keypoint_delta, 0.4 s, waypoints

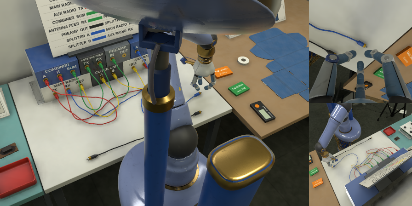R 224 953 998, 4 100 3, 80 -5 60, 25, tips 0 -20 147, 18 10 147, -18 10 146. Base. Camera 1024, 1 73 68, 100 -2 0

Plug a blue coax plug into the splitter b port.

R505506497494500497504501498t500500500i500500500m500500500
